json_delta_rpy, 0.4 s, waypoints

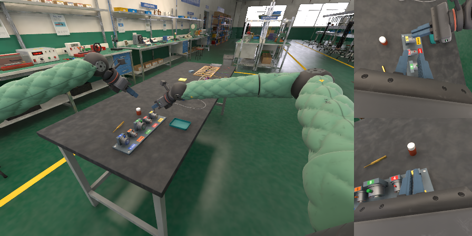R 893 -211 95, 63 48 -61, 60 -80 0, 5. L 853 -103 206, 24 -59 -77, -93 -38 0, 22. Camera 146 -37 493, 78 -33 -53, -39 -92 0

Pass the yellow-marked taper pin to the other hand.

{"right": {"position": {"x": -0.7, "y": -0.3, "z": -6.4}, "grip": 0.00}, "left": {"position": {"x": 0.6, "y": 0.4, "z": 0.0}}}
